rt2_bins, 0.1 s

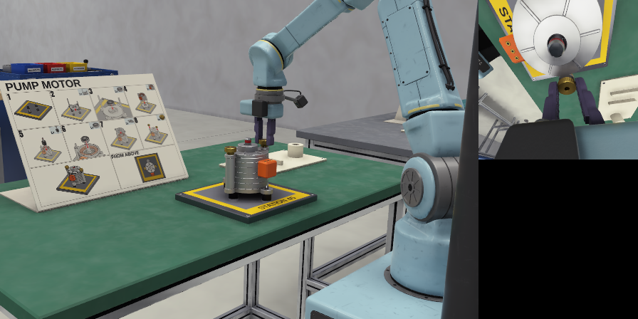R 508 -68 138, -1 0 -100, 100 -3 -1, 24. Camera -304 899 382, 66 -71 -23, -73 -69 2

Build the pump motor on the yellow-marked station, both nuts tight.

0 129 129 128 128 128 89 196
